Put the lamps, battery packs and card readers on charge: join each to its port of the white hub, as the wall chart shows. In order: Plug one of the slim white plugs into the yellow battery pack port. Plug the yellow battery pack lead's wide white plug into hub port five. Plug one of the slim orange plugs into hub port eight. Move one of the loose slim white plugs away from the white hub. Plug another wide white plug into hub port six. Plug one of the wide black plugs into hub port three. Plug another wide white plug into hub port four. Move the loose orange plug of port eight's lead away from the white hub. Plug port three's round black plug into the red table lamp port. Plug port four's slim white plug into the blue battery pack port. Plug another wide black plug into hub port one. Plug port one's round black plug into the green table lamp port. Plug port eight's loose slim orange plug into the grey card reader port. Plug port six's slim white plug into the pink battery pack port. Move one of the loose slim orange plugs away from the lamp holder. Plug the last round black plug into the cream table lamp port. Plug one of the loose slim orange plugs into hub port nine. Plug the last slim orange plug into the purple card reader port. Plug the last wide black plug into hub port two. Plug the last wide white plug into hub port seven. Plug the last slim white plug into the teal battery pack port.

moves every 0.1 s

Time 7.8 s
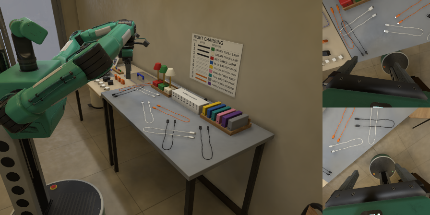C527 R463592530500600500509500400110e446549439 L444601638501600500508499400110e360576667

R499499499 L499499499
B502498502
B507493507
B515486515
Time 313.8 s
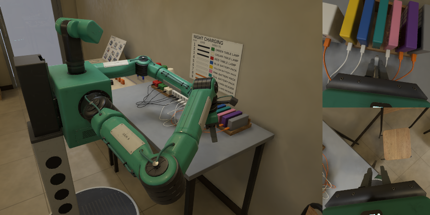C527 R554626441525597499494500400025e502600361 L573667547542587527554500416012e476597586

L499499501
hold
L499499501
L501500504
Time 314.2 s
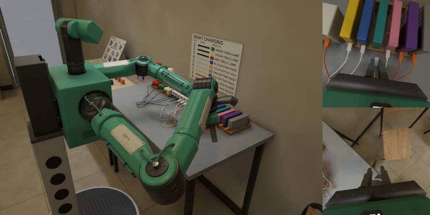C527 R555626441526597499494500400025e502601361 L573667547542587527554500416012e476597586

L503500508500500499500
L505500511
L507500511500501499500
L507500509
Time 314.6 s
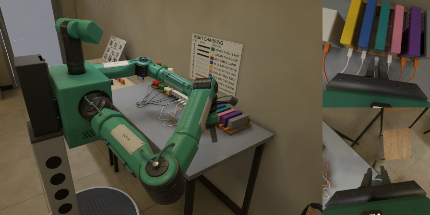C527 R555626441526597499494500400025e502601361 L576667551543587526553499415012e476598587

L506499507
L505499505
L506499505
L508499507
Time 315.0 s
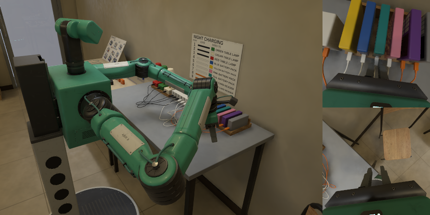C527 R554626441526597499494500400025e502601361 L578667552542587526553499415012e477600586

L509499508
L508499508
hold
L507499508
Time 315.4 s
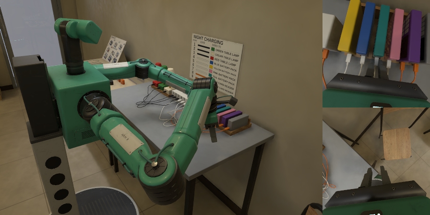C527 R554626441526597499494500400025e502601361 L579667552541588525553500415012e477601585

hold
hold
L503500505
L499500503
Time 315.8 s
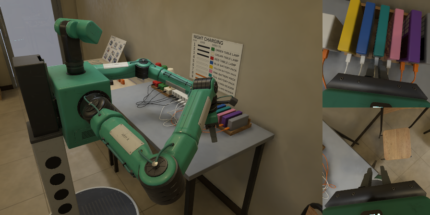C527 R554626441526597499494500400025e502601361 L579667552542587526553499415012e477601585

L498499502e499496502
L496499501e500496500
hold
hold
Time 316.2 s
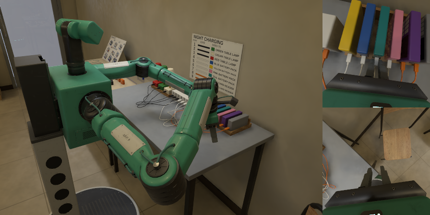C527 R555626441526597499494500400025e502601361 L579667553543586526553499415012e477599586

hold
hold
L498499500500499500510
L498499500500499500507
L498499500500500500500
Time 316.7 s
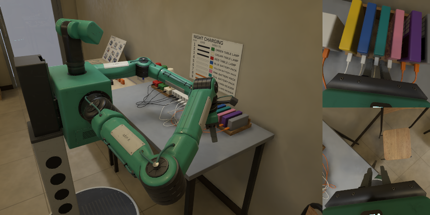C527 R555626441526597499494500400025e502601361 L578667553543586527554499416020e477599586

hold
L499498500
L498495499
L496490499
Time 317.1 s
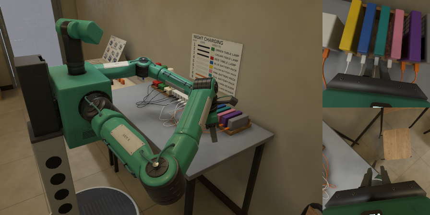C527 R555626441525597499494500400025e502601361 L578667553543586526553499415019e477599586

L491482500
L485477502499500500503
L474476509499501501500
L464477516499501501505e481477533
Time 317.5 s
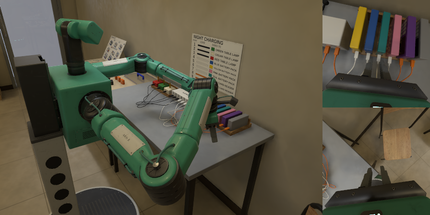C527 R555626441525597499494500400025e502601361 L573659554543587526553499415022e473593593

L455480524499502502500
L449483529499502502505
L446487532498502503500
L445487534498502503504e459487545
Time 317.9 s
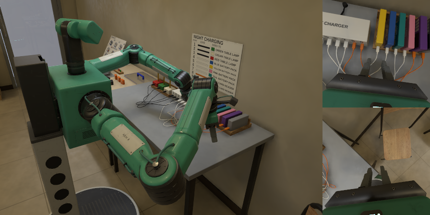C527 R554626441525597499494500400025e502601361 L553652565541588523550499414032e461585612

L444487535499502503500e456487542
L444488534499502503505e453488539
L443488534498502504500e450492537
L444488535498503504505e447493534
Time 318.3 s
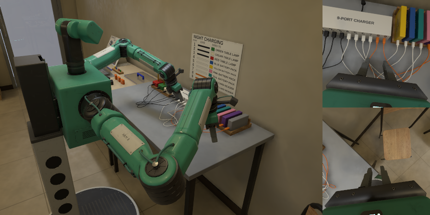C527 R554626441525597499494500400025e502601361 L531647580539590520548499412041e441580630

L444488535499503503500e444495531
L444488534499502503505e443497527
L444488533499502503500e440499524
L445488534499502503504e437501521
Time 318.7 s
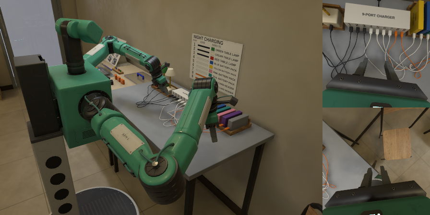C527 R554626441525597499494500400025e502601361 L509642595536592517544499410051e417578643

L444488535499502503500e436504516
L444488535498502504505e433506513
L444488534498502504500e432511509
L445488534499502503505e432512504
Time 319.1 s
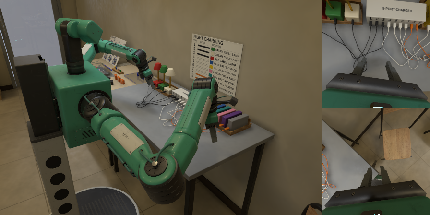C527 R554626441525597499494500400025e502601361 L487637610533593514542499409060e388580649

L445489534499502503500e433515499
L444488534499503503504e434517494
L444488534499503503500
L444488535499502504505
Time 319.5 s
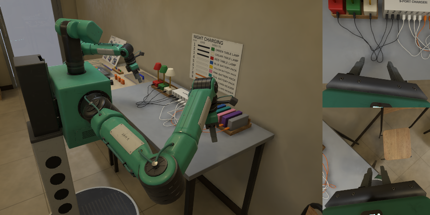C527 R554626441526597499494500400025e502601361 L465632624531594512538499407069e360588648

L444488535499502504500
L446488534499502503504
L448489532499502503500
L452490529499502503500
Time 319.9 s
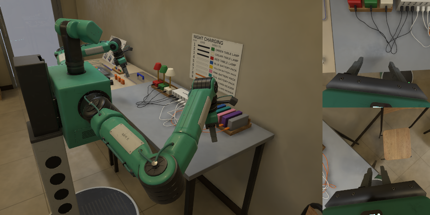C527 R554626441526597499494500400025e502601361 L444627639528596510535499406078e338599642

L461491524500501503500
L472493517500501502500
L484496510
L492498505500500501503
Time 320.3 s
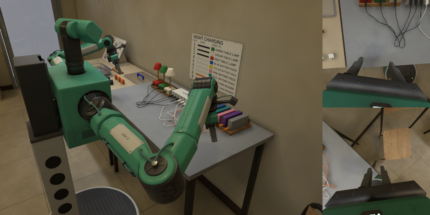C527 R554626441526597499494500400025e502601361 L432625647526596508533499406078e330604637

hold
hold
hold
hold
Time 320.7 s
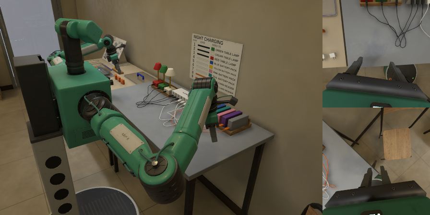C527 R554626441526597499494500400025e502601361 L431625647525596509534500406081e330604637

hold
hold
hold
hold
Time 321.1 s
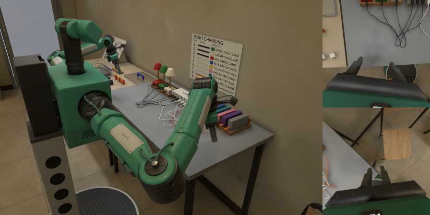C527 R554626441526597499494500400025e502601361 L431625647525596509534500406081e330604637

done
